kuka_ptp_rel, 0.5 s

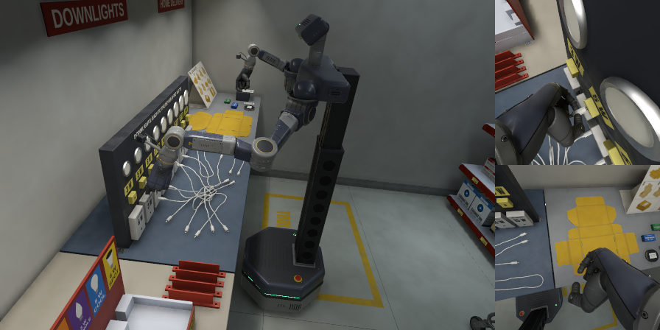R joints 92 88 -68 101 97 -100 54, 356 -385 303, -27 51 -82, 69 -49 -53, 10, tips 17 29 106, 18 65 108, 6 43 75, -10 41 66, -21 39 59. L joints 59 76 -73 56 65 -74 93, 615 474 174, 39 -51 -76, -8 -84 53, 0, tips 18 -36 105, 18 -57 108, 7 -45 63, -10 -43 56, -22 -42 51. Torso joints 643. Base. Camera 228 1400 850, 3 -86 -50, -99 -8 8

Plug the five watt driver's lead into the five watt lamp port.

R: PTP_REL {A1 -0.37, A2 0.03, A3 -0.18, A4 -0.30, A5 -0.12, A6 0.07, A7 0.06}
R: GRIP(9.4)
L: PTP_REL {A1 -2.96, A2 0.67, A3 0.60, A4 -3.81, A5 0.10, A6 0.45, A7 -0.74}
SET_base({forward -0.3, left 0.1, turn_left 0.06})
